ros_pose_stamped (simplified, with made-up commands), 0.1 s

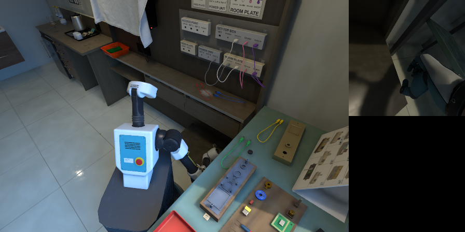R 391 -542 253, -4 -4 -100, 12 -99 3, 13, tips 17 27 106, 17 67 108, 6 43 74, -10 40 66, -21 39 59. Base. Camera -501 -353 1643, 71 16 -68, 15 -99 -7
pose: {position: {x: 0.3912, y: -0.5421, z: 0.2529}, orientation: {x: 0.998, y: 0.058, z: -0.019, w: 0.017}}
gripper: {position: 0.0131}
thumb: {thumb_x: 0.0174, thumb_y: 0.0270, thumb_z: 0.1062}
index: {index_x: 0.0173, index_y: 0.0669, index_z: 0.1075}
middle: {middle_x: 0.0065, middle_y: 0.0432, middle_z: 0.0738}
ring: {ring_x: -0.0099, ring_y: 0.0404, ring_z: 0.0661}
little: {little_x: -0.0211, little_y: 0.0395, little_z: 0.0592}
base: {forward: 0.0000, left: 0.0000, turn_left: 0.000}

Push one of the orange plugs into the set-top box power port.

pose: {position: {x: 0.3795, y: -0.5411, z: 0.2409}, orientation: {x: 0.996, y: -0.049, z: 0.064, w: 0.030}}
gripper: {position: 0.0134}
thumb: {thumb_x: 0.0172, thumb_y: 0.0264, thumb_z: 0.1061}
index: {index_x: 0.0169, index_y: 0.0670, index_z: 0.1079}
middle: {middle_x: 0.0065, middle_y: 0.0437, middle_z: 0.0732}
little: {little_x: -0.0208, little_y: 0.0395, little_z: 0.0594}
